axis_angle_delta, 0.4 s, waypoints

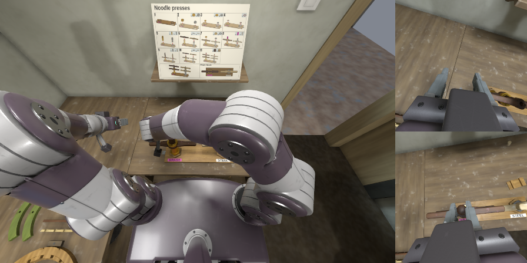R 357 135 256, 58 2 -81, 6 -100 1, 23. L 373 358 276, 65 6 -76, 9 -100 0, 60. Base. Head 0 57. Camera 10 2 759, 55 0 -84, 0 -100 0

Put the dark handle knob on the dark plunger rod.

right position: 0.0 0.1 -0.3; rotation: 0.74 0.30 0.60 0.2; gripper: 1.3
left position: 0.0 0.0 0.0
base: 0.0 0.0 0.0
head: -0.1 0.0
